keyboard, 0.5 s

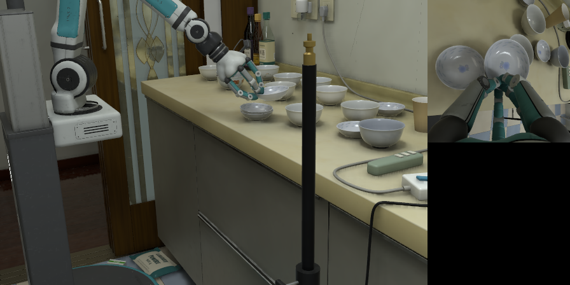R 114 334 1564, 66 75 -4, -21 13 -97, 1, tips 0 -3 145, 10 -1 147, 3 6 146, -9 12 145, -13 -3 144. Base. Camera 695, -1 30 96, 100 5 0

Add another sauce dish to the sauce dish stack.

> a1 f2 w4 z23
